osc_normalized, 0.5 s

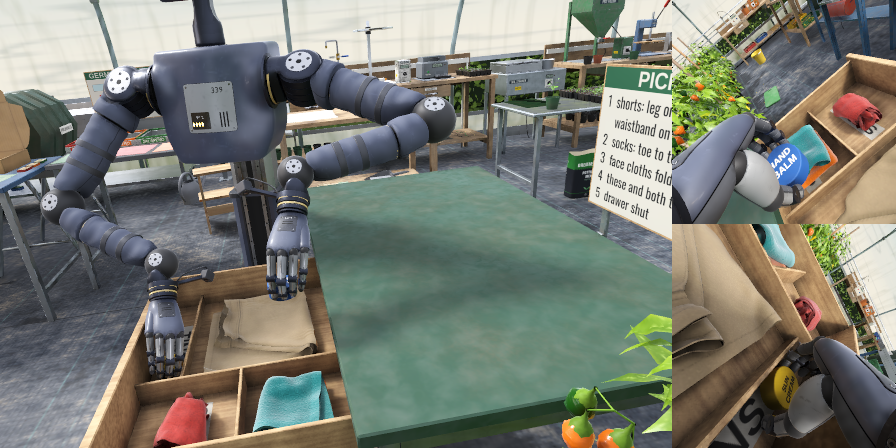R 443 -55 702, 25 -16 -96, 80 60 11, 67, tips 15 5 124, 21 87 126, 4 87 125, -12 88 122, -27 89 109. L 447 223 899, 12 -8 -99, -99 -9 -11, 50, tips 15 -12 125, 21 -78 126, 4 -77 125, -12 -71 122, -27 -74 109. Base. Camera 1148 473 1317, -91 -17 -38, -15 98 -9

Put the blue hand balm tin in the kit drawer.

[-0.004, -0.001, 0.096, -0.003, 0.004, 0.000, -0.36, -0.005, -0.025, 0.000, 0.000, 0.013, 0.000, 0.000, 0.009, 0.000, 0.000, 0.000, 0.000, 0.000, 0.000, 0.000, 0.000, 0.000, 0.000, 0.000, 0.000, 0.000, 0.27, 0.000, 0.000, 0.000, 0.000, 0.000, 0.000, 0.000, 0.000, 0.000, 0.000, 0.000, 0.000, 0.000, 0.000, 0.000, 0.000, 0.000, 0.000]
